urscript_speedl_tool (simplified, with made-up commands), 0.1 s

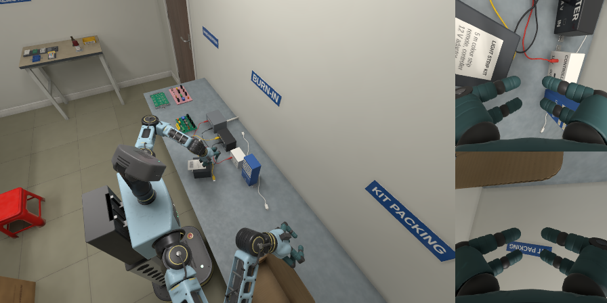R 257 753 190, 81 58 11, -23 14 96, 25, tips 19 -20 109, 19 20 109, -19 20 109, -19 -20 109. L -71 1010 751, 36 88 30, 75 -47 46, 26, tips 19 21 110, 19 -21 109, -19 -21 109, -19 21 109. Base. Camera 1146, 2 78 63, 100 -2 0

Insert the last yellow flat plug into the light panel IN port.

right: speedl(in_tool([0.000, 0.000, 0.000, 0.00, 0.00, 0.00]), a=5)
right: rq_move(198)
right: set_thumb([0.000, 0.000, 0.000])
right: set_index([0.000, 0.000, 0.000])
right: set_middle([0.000, 0.000, 0.000])
right: set_ring([0.000, 0.000, 0.000])
left: speedl(in_tool([-0.179, -0.077, 0.087, 0.96, -0.38, 0.72]), a=5)
left: rq_move(194)
left: set_thumb([0.000, 0.000, 0.000])
left: set_index([0.000, 0.000, 0.000])
left: set_middle([0.000, 0.000, 0.000])
left: set_ring([0.000, 0.000, 0.000])
set_base([0.000, 0.000, 0.00])
